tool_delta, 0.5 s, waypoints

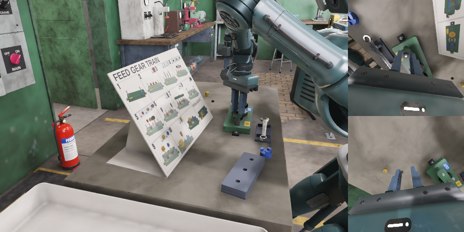R 235 287 1144, -1 100 0, 64 0 -77, 26. L 207 334 837, 0 100 0, -52 0 85, 22. Base. Camera 1274, -1 39 92, 100 2 0

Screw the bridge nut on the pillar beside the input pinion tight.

L499500500500500601479 B500500500
